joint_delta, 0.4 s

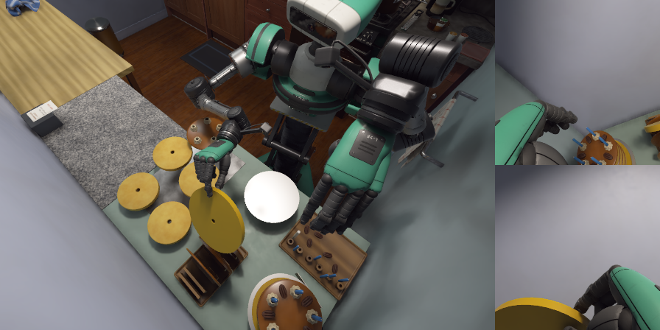R joints 73 32 -56 109 -1 -64 88, 637 -37 363, 77 35 -53, 63 -28 73, 2, tips 16 35 124, 16 58 125, 7 45 63, -10 43 56, -22 42 51. L joints 117 21 -48 56 55 -104 28, 594 177 530, 10 -6 -99, -99 -4 -10, 96, tips 15 12 123, 21 -106 124, 4 -106 125, -13 -107 122, -28 -104 102. Torso joints 275. Base. Camera 790 142 887, -44 -24 -87, -50 87 1

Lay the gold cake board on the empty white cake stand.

R397624464704359593527498t502514495i502487495m500499500r500500500l501499500 L490498498505486529521500 B500500500
